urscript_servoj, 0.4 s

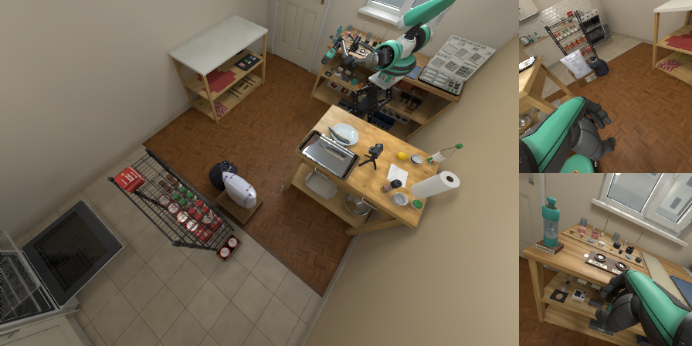R joints 32 17 -34 89 -18 -107 106, 546 -235 928, 28 -7 -96, 15 -98 12, 20, tips 15 30 124, 21 64 126, 4 65 126, -13 64 122, -28 67 109. L joints 54 4 -47 59 2 -111 133, 583 146 926, 25 1 -97, 18 -98 4, 24, tips 15 -27 124, 21 -66 125, 4 -67 125, -13 -67 121, -28 -69 109. Torso joints 346. Base. Camera -518 1851 2077, 34 -27 -90, -59 -80 2
servoj([0.5622, 0.2896, -0.5962, 1.5610, -0.3101, -1.8589, 1.8418]) # right
rq_move(202) # right
set_thumb([0.015, 0.030, 0.124]) # right
set_index([0.021, 0.064, 0.126]) # right
set_middle([0.004, 0.065, 0.126]) # right
set_ring([-0.013, 0.064, 0.122]) # right
set_little([-0.028, 0.067, 0.109]) # right
servoj([0.9354, 0.0647, -0.8150, 1.0232, 0.0306, -1.9439, 2.3160]) # left
rq_move(191) # left
set_thumb([0.015, -0.027, 0.124]) # left
set_index([0.021, -0.066, 0.125]) # left
set_middle([0.004, -0.067, 0.125]) # left
set_ring([-0.013, -0.067, 0.121]) # left
set_little([-0.028, -0.069, 0.109]) # left
set_torso([0.346])
set_base([0.000, 0.000, 0.0000])

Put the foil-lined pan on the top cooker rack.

servoj([0.5617, 0.2894, -0.5969, 1.5628, -0.3110, -1.8602, 1.8422]) # right
servoj([0.9338, 0.0668, -0.8148, 1.0280, 0.0306, -1.9452, 2.3163]) # left
set_base([-0.026, -0.031, -0.2183])
